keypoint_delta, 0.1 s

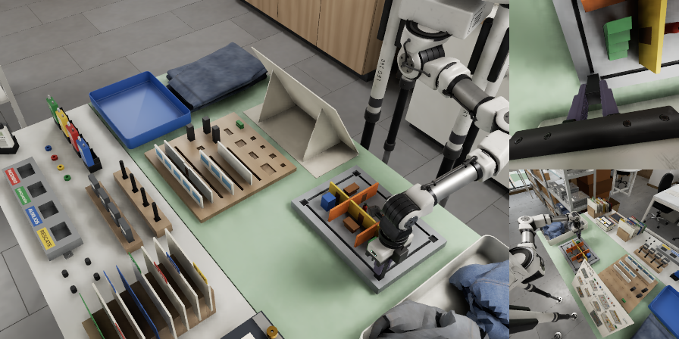R 330 1066 693, 0 100 -1, 82 1 57, 19. Base. Camera 1138, 0 71 70, 100 0 0

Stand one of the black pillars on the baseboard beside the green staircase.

R500500500491499494509500506
